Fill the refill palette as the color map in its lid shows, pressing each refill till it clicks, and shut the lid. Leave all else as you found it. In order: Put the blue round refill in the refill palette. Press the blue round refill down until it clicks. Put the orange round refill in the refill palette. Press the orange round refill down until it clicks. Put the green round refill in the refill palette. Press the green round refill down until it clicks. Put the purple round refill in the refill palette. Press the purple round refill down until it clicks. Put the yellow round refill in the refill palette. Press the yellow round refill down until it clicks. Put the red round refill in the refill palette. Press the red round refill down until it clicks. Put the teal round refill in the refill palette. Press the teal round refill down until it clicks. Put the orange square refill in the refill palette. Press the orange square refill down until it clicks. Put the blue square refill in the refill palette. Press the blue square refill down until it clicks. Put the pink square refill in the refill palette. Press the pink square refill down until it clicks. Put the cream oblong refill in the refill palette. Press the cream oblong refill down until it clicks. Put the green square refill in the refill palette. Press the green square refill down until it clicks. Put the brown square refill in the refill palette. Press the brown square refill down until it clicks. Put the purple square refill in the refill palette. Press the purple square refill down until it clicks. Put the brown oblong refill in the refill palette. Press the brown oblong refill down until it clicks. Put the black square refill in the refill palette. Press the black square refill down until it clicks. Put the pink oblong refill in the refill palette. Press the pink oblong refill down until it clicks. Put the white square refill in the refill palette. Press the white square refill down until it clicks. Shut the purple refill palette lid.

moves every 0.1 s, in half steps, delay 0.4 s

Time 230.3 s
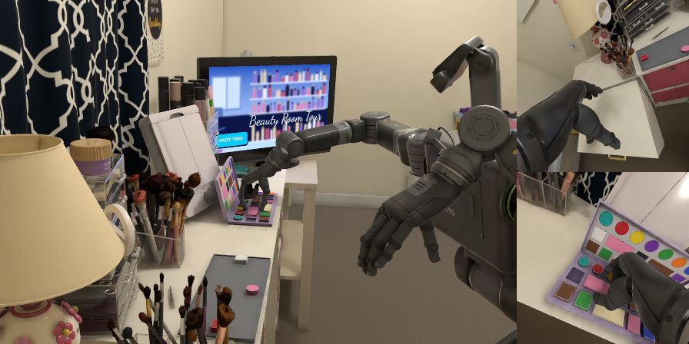C516 R503630626499598479400501508021t515522624i515571625m507544571r490541561l479539555e601573665 L560580434500600500597500524096t515512623i521394624m504394625r487393622l472396602e638567395

R503484500r500500502
R504474499502500499500r500500502l500501501
R518480497500502490500
R534494496498502480500r500499501
R531504495498502484500
R519512499
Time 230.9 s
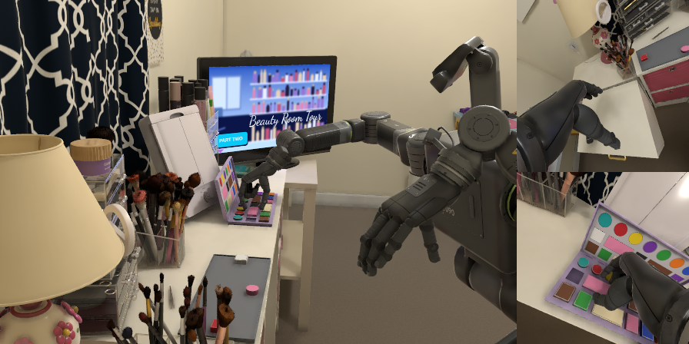C516 R503629626499598479400501508021t515522624i515572625m507543574r490541564l479538559e601573665 L560580434500600500597500524096t515512623i521394624m504394625r487393622l472396602e638567395

R511522502
R507524503
R506524501
R507528503i499501501
R507528503
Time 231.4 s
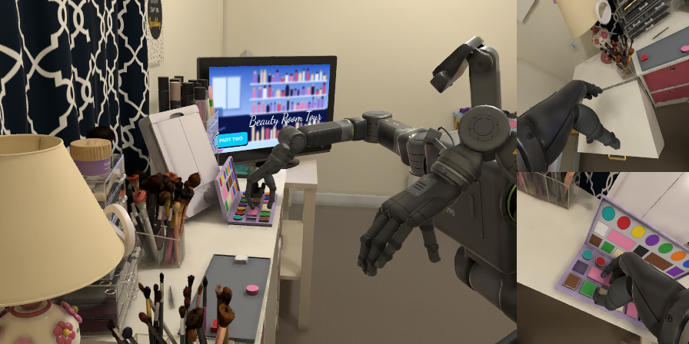C516 R510628625508597478401510510021t515522624i515572625m507543574r490540566l479539559e602572665 L560580434500600500597500524096t515512623i521394624m504394625r487393622l472396602e638567395

Ri499503502
Ri499504502
hold
R507524500i499505502
R504508499
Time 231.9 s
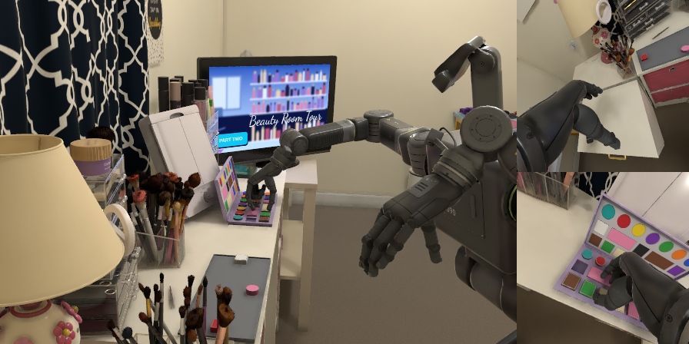C516 R509629626505597478401507510020t515522624i516569624m507543574r490540566l479539559e603572665 L561580434500600500597500524096t515512623i521394624m504394625r487393622l472396602e638567395

R502488496i498506501
R497466482
R495446462i499502500
R493456431503500500500i501498499
R487480406507500503500i501497499
R483494394510500503500
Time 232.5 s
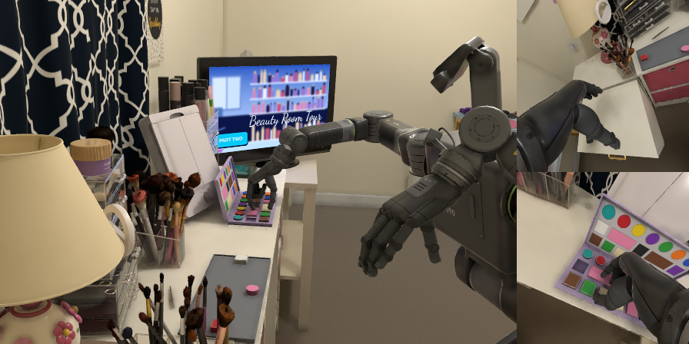C516 R510628625508597479401510510022t515522624i514574626m507543574r490540566l479539559e603572665 L560580434500600500597500524096t515512623i521394624m504394625r487393622l472396602e638567395

R484498391510500503500i500499500e417520470
R485498393511500505500e409514459
R486496394512500503500
R487498392512500503500
R487498392511500505500
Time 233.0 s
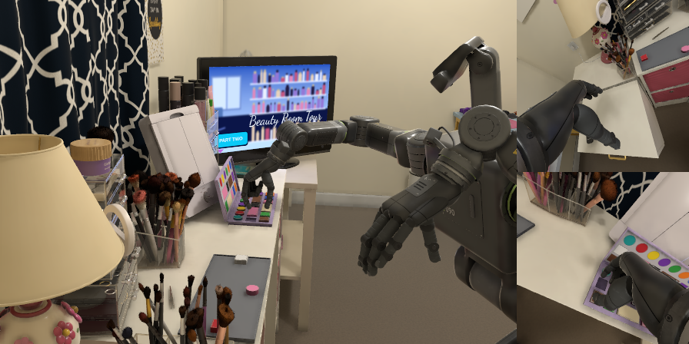C516 R506621604506598483401508510022t515522624i515573625m507543574r490540566l479539559e591575662 L560580434500600500597500524096t515512623i521394624m504394625r487393622l472396602e638567395

R488498393511500505500
R486498394510500503500
R486498394508500504500e422502408
R486500394508500504500e430498405
R485502400
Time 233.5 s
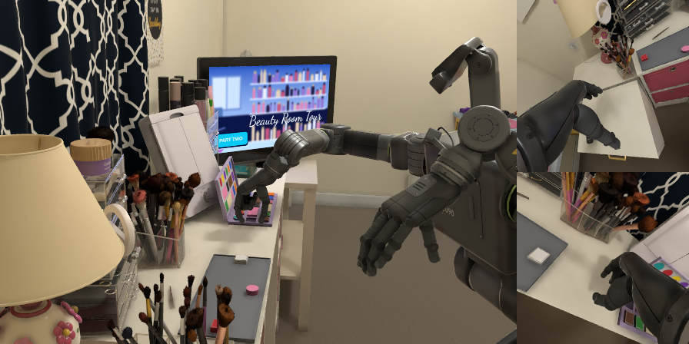C516 R502621578503600493401504511021t515521624i515572625m507543574r490540566l479539559e566580648 L560580434500600500597500524096t515512623i521394624m504394625r487393622l472396602e638567395

R488512410
R493522441
R497530472
R501522494
hold
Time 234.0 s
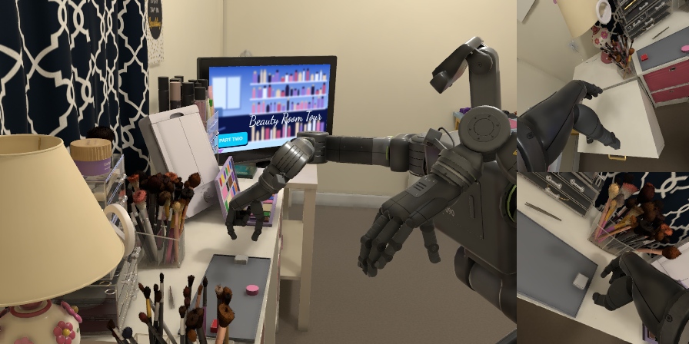C516 R498622548500600500401500511021t515521624i515572625m507543574r490540566l479539559e546581624 L560580434500600500597500524096t515512623i521394624m504394625r487393622l472396602e638567395

R501498502
hold
hold
hold
hold
R501500504
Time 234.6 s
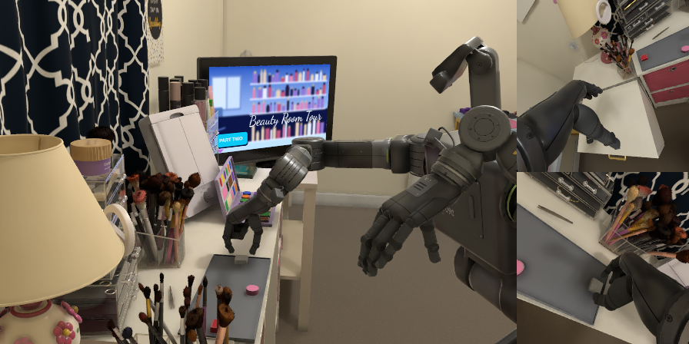C516 R497627542500600500401500511021t515521624i515572625m507543574r490540566l479539559e543584616 L560580434500600500597500524096t515512623i521394624m504394625r487393622l472396602e639567395

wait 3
R501508502
R501518502
R501522502
R501516502t500502500i500497500
R501508502t500505500i500495500
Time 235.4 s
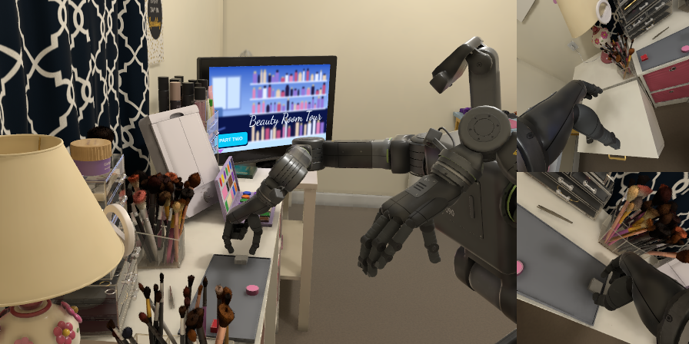C516 R497627542500600500401500511021t515521624i515572625m507543574r490540566l479539559e543584616 L560580434500600500597500524096t515512623i521394624m504394625r487393622l472396602e639567395

R501504502i500495500
Rt500504500i500495500
Rt501500500i500499500
Rt501505499i501495499m500500499r500500499l500500499
Rt501507498i501493498m500500497r500500497l501500497
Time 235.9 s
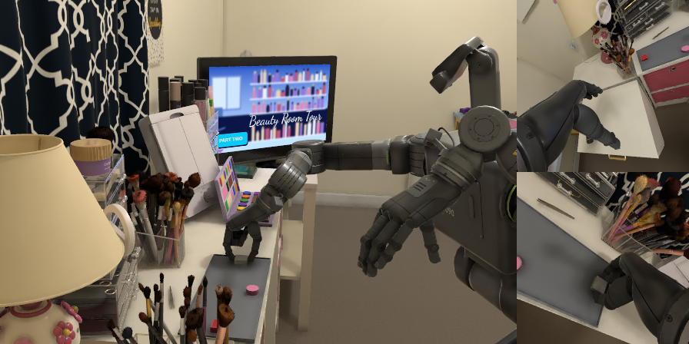C516 R497631542500600500401500511017t515525624i515569625m507543574r490540566l479539559e543586616 L560580434500600500597500524096t515512623i521394624m504394625r487393622l472396602e638567395

R501496502t500508498i501492498
R502476503m500500497r500500497l501501497
R503454510t500507499m500500497r500500497e500474507
R505446538m500500497r500500497l500500498e512468531
R507452571m500500497r500500497l500500498e527474559
R509472599e544486579
R509490612m500500497r500501498l500501498e558494591
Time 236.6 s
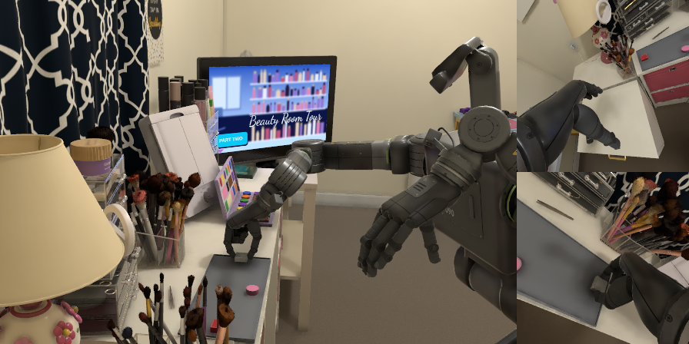C516 R497629543500600500401500511014t515526624i515567625m507543570r490540562l479540556e543586617 L560580434500600500597500524096t515512623i521394624m504394625r487393622l472396602e638567395

R511498615500498500500e567494587
R511498615
R511496615m500501499r500501499
R511498615
R511498615
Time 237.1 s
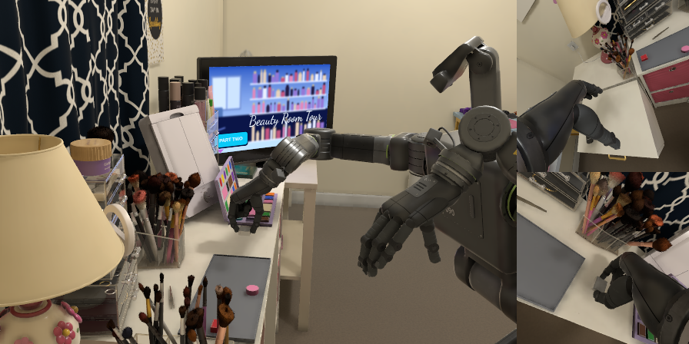C516 R499621565500600500401500511014t515526624i515567625m507544566r490540559l479540553e552580633 L560580434500600500597500524096t515512623i521394624m504394625r487393622l472396602e639567395

R510500611500498500500
R511510605
R509520592
R506532557
R503536522
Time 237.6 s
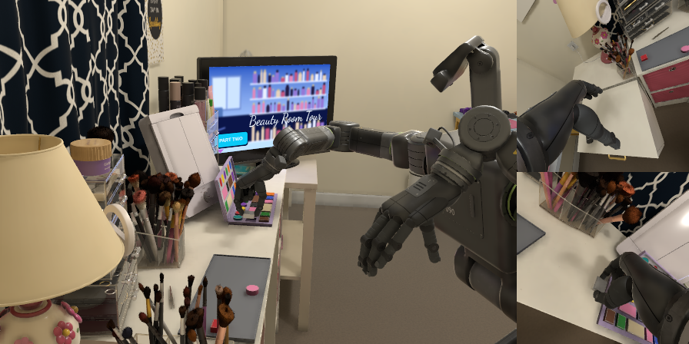C516 R501621595500600500401500510015t515526624i515567625m507544564r490541558l479541552e574578653 L560580434500600500597500524096t515512623i521394624m504394625r487393622l472396602e639567395

R501524504
hold
hold
hold
R502498499
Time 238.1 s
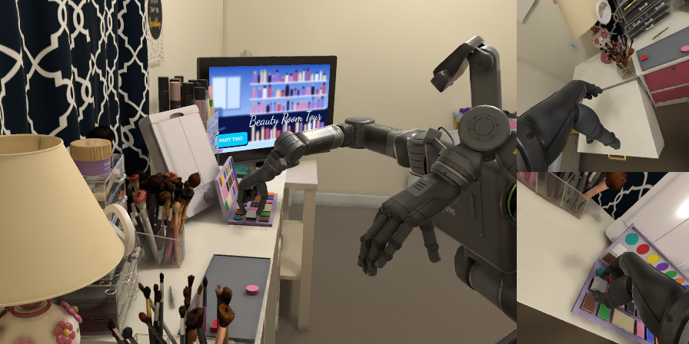C516 R502628611500600500400500509015t515526624i515567625m507544564r490541558l479541552e587577661 L560580434500600500597500524096t515512623i521394624m504394625r487393622l472396602e639567395

hold
R502498496
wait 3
R501498502500502500500
hold
hold
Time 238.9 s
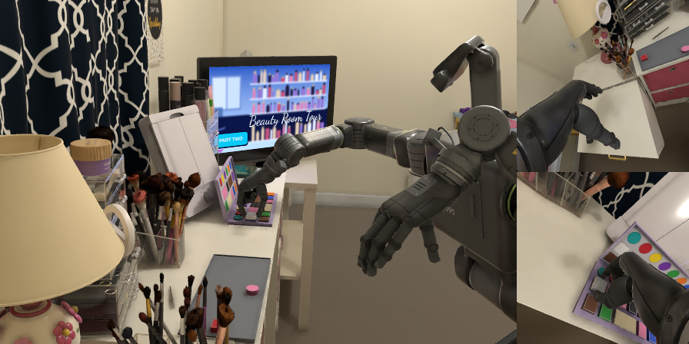C516 R502629611500600500400500509015t515526624i515567625m507544564r490541558l479541552e587577660 L560580434500600500597500524096t515512623i521394624m504394625r487393622l472396602e639567395

R502498499t501505499i501495499r500501500
R502500499t500502500i500498500
Rt500499500i500501500r500499500
Rt500499500i500501500r500499500
Rt500498500i500502500
Rt500497500i500502500
Rt500497500i500502500
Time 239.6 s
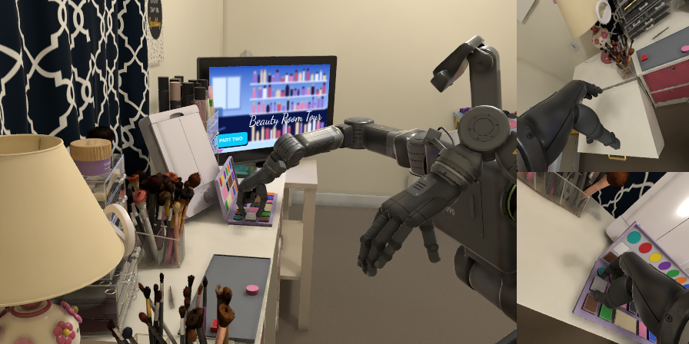C516 R502629611500600500401500510015t515526624i515567625m507544564r490542558l479541552e587577660 L560580434500600500597500524096t515512623i521394624m504394625r487393622l472396602e639567395

hold
Ri500501500m500499504r500500502l500499502
Ri500501500m500500506l501498503
Rm499500506r500499506l500499505
Ri500501500m499500505
